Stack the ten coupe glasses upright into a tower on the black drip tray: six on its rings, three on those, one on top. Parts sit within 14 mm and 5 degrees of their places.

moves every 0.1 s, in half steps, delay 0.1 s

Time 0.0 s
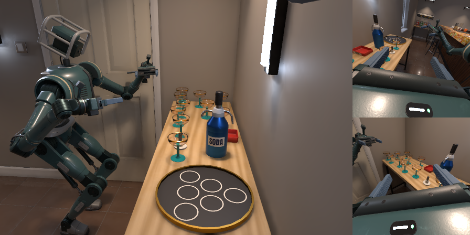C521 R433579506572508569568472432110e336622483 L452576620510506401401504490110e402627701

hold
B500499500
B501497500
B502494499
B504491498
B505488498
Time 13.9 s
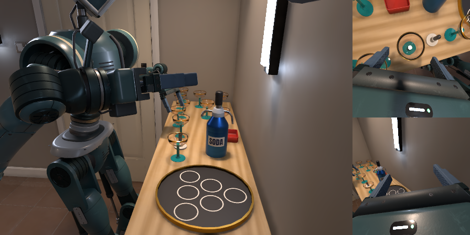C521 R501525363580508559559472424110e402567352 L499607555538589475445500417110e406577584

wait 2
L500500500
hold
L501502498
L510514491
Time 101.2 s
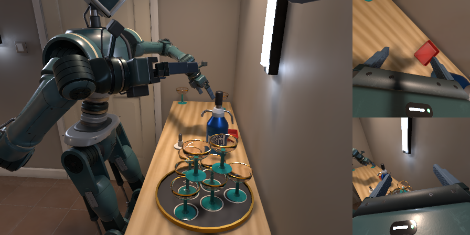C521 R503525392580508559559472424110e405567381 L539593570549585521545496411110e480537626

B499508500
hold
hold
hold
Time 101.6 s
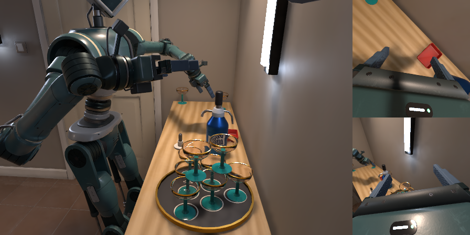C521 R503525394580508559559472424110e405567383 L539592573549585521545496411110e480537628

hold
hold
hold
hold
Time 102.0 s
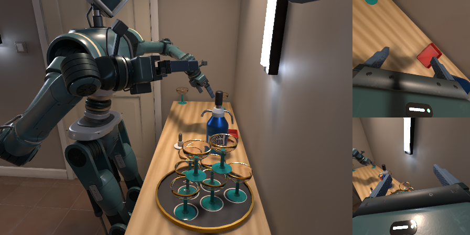C521 R503525394580508559559472424110e405567383 L539593573549585521545496411110e480537628

L494502519500498500500
L488502541499494502500
L479502567499490502500
L474504585499486502500
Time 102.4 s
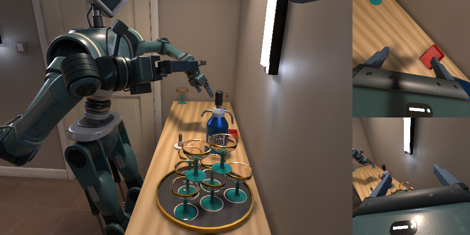C521 R504525394580508559559472424110e405567383 L537593578548585522547496412110e477536630

L470506598499484502500
L467506604498482504500
L466506607498480504500
L466506605498478504500
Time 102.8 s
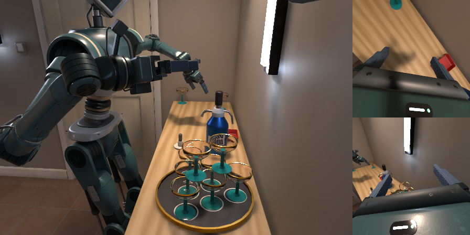C521 R503525394580508559559472424110e405567383 L530594602543586527560496420110e455530639

L466506605498478504500
L468506606499478502500
L466506607498478504500e436486502
L466508607500478504500e445490500
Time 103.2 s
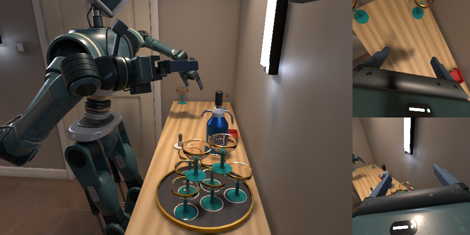C521 R503525394580508559559472424110e405567383 L523595625536587533572496430110e440525640

L466508605498478504500e451492498
L467508604498478504500
L466508605498476504500
L466508605498478504500
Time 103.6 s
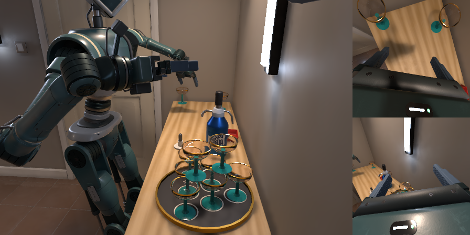C521 R503525394580508559559472424110e405567383 L516597647528589537582497444110e431523639

L466512605498478504500
L467514604499478502500
L470516603501480503500
L470522603500482504500e504508502
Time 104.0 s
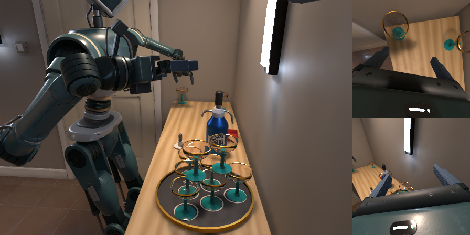C521 R503525394580508559559472424110e405567383 L509600669520590540590499457110e429522639

L474534593498482504500
L480544581499484502500
L488546556500490500500
L497540531500494500500
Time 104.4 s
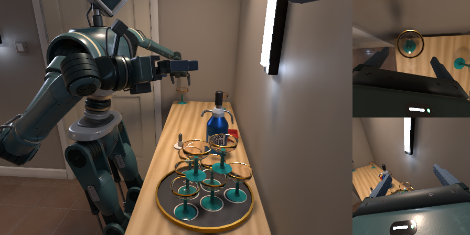C521 R503525394580508559559472424110e405567384 L504607686514590541594500467110e433524640

L501526513
L502514505
L502506501
L500502500
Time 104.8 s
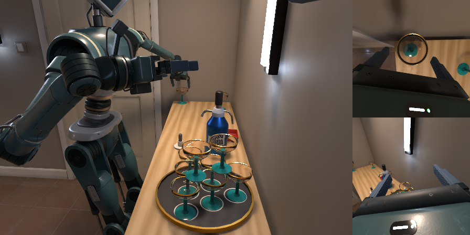C521 R503525394580508559559472424110e405567384 L504612688514590541595500468110e437525640

hold
hold
L506522511
L512544523
L515556526
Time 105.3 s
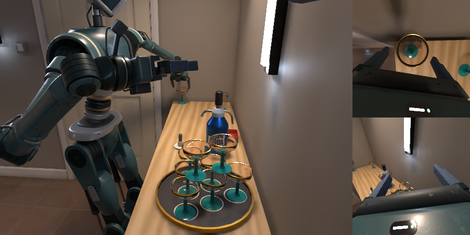C521 R503525394580508559559472424110e405567384 L505617691514590541595500468110e442527640

L511554525500500500492
L506538516
L505518509
L501506503
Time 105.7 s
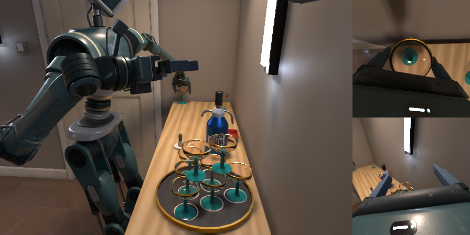C521 R504525394580508559559472424110e405567384 L507625695514590541595500469102e450530639

hold
hold
L500498500500500500483
hold
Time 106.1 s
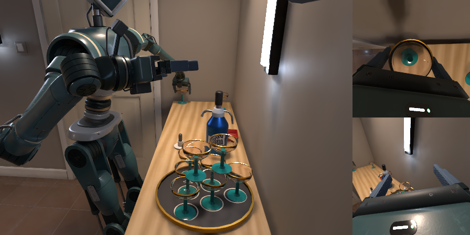C521 R503525394580508559559472424110e405567384 L507625695514590541595500469099e450530639

L500500500
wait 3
L500500500500500500496
L500498500
L500480500
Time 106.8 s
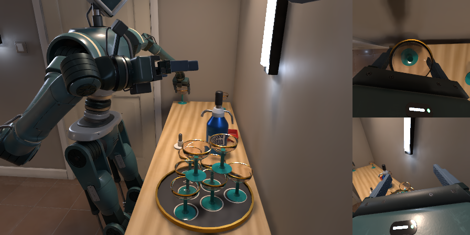C521 R504525394580508559559472424110e405567384 L507625695514590541595500469089e450530639

L502456496500502500500
L503434479500506500500
L506424457500510500500e437482503
L512428429500516500500e438486501
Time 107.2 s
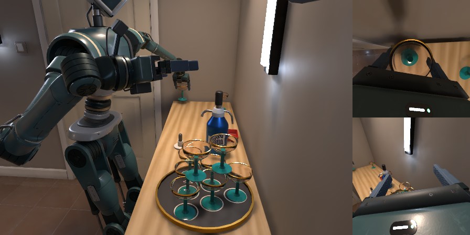C521 R504525394580508559559472424110e405567383 L508613690515590540594500465089e441527640

L516440409500522500500e446486498
L518452396500526500500e458484497
L516460391498526499500e467488496
L517466387498526499500e473494497
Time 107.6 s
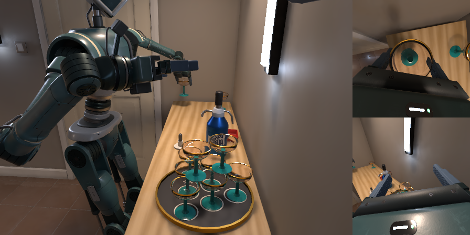C521 R504525394580508559559472424110e405567383 L511603672521590538587501451089e433524640

L518470385498528499500
L518474385500528500500
L518476385500528500500
L518474385498530499500
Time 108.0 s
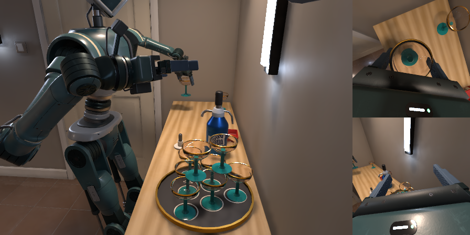C521 R504525394580508559559472424110e405567383 L515596645529590532574500432089e429523639

L516474385497530501500
L516476385499530502500
L517476383500532500500e533514504
L516476385498532499500e538518504
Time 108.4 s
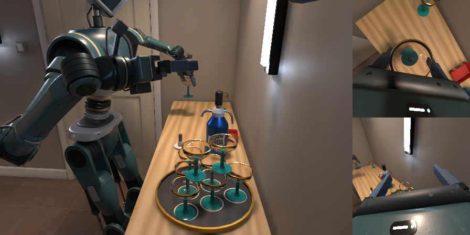C521 R504525394580508559559472424110e405567383 L518590620535590525557501418089e434524640

L516476385498532499500
L516478385500532500500
L516480385500532500500
L514480384500532500500
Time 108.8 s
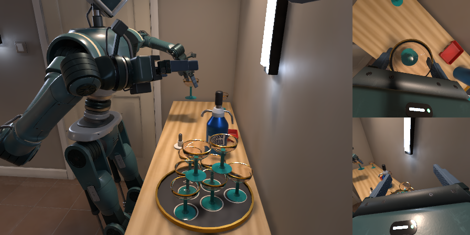C521 R504525394580508559559472424110e405567383 L522586596540590516535500407089e447527640

L512480383498532499500
L509482381498534499500
L504482382500534500500
L500482382500532500500
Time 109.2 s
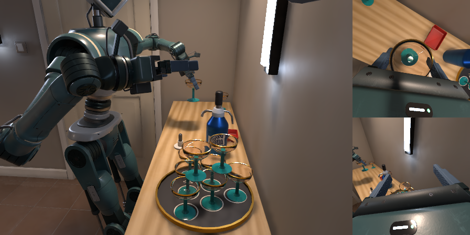C521 R504525394580508559559472424110e405567383 L523582571543590505512500401089e467532635

L498484381499532502500e603512450
L494484381498534499500e598504443
L489486381498534499500e594506432
L485488382500532500500e593512419
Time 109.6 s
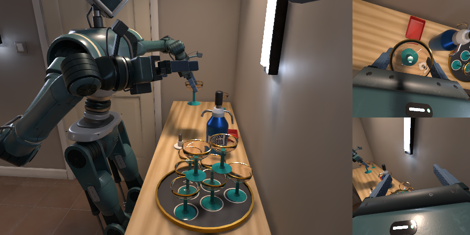C521 R504525394580508559559472424110e405567383 L522579546543590495487500401089e488534623

L485488380500532500500e588506414
L486490382498532499500e576500407
L485490382498532499500
L485492382499532502500
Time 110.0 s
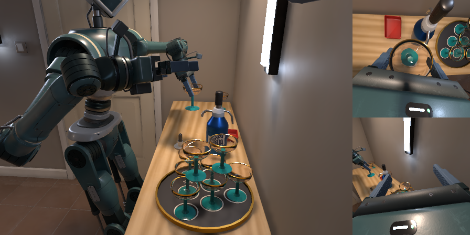C521 R504525394580508559559472424110e405567383 L519576520540590485464500407089e505535603

L488492383500530500500
L491492382500530500500
L494496381498530499500
L498498381498530499500
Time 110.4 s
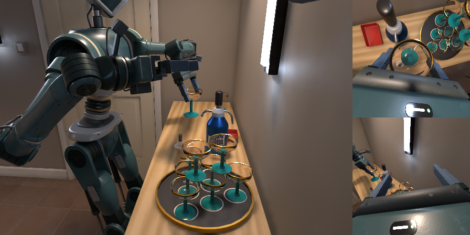C521 R504525394580508559559472424110e405567383 L517575495536590477445500417089e514535580

L502498383500530500500
L504500382500528500500
L506504382497528501500e501498409
L507510385497526501500e495498408
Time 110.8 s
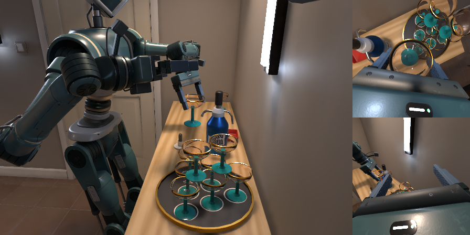C521 R504525394580508559559472424110e405567383 L518576470530591470428500430089e516535559

L508516388498526499500
L507532396498524499500
L505546410498522499500
L503552444500516500500
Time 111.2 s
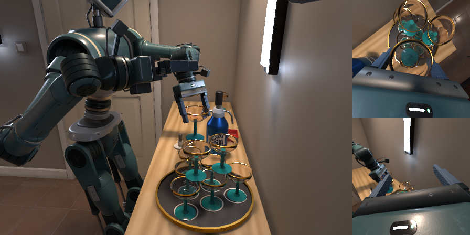C521 R504525394580508559559472424110e405567383 L519582448524590464417500444089e513538541

L502548475500510500500
L502534495
L502518501
hold
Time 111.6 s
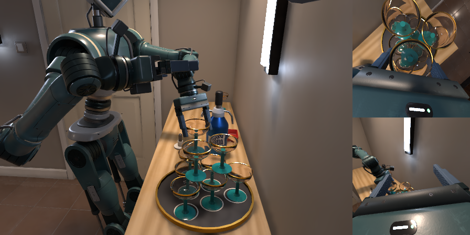C521 R504525394580508559559472424110e405567383 L519589444522590463415500448089e512541539

hold
hold
L503512497
L507526494
L504534495
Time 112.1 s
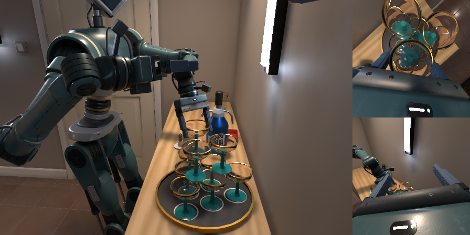C521 R503525394580508559559472424110e405567383 L520591444522590463415500448089e512543538

L502530496
L501520498498500499500
L502508501
L499504502
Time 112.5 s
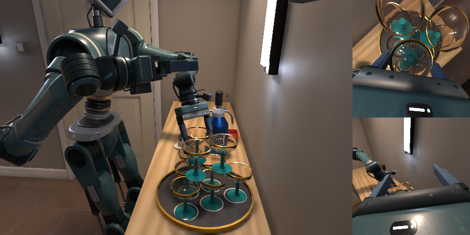C521 R503525394580508559559472424110e405567383 L520596443523590463415500448089e511545538

hold
hold
L500500500500500500500
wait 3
L500500500500500500514
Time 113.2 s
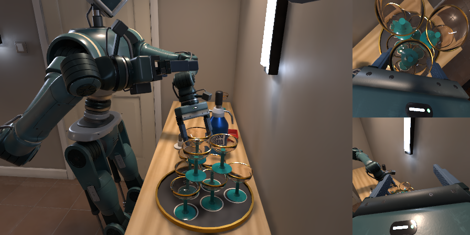C521 R503525394580508559559472424110e405567383 L520596443523590463415500448089e511545538

hold
hold
hold
L499494502
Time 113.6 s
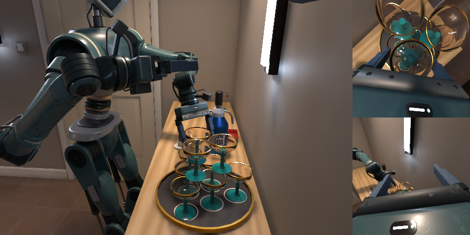C521 R503525394580508559559472424110e405567383 L520596443523590463415500448103e511545538

L497478507
L494460519
L490440533502498501500
L492434553502492501507
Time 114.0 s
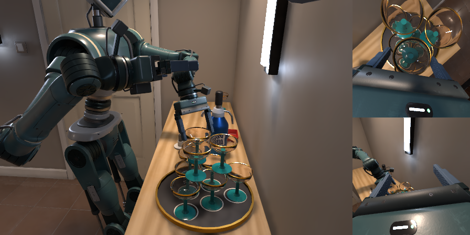C521 R504525394580508559559472424110e405567383 L519589447523590463415500447103e513541542

L497446580500486500500
L504466600500482500500
L508482611500480500500
L510494611500480500500
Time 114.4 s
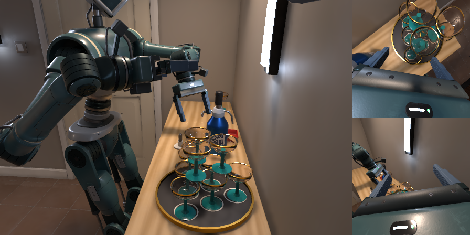C521 R503525394580508559559472424110e405567383 L519580467527590466422500438110e516537559

L513500613500480500500
L515504614500478500500
L518508613500476500500
L520510612502476501500
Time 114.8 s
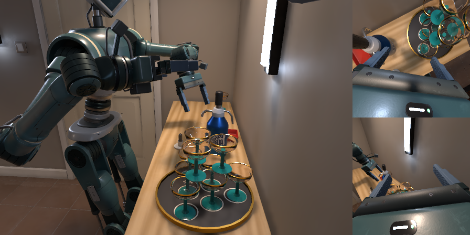C521 R503525394580508559559472424110e405567383 L522580490533590470433500426110e514538580

L523510611502476501500e468496602
L525510612500476500500e459496598
L528512611501476498500e453496597
L528512611501476498500
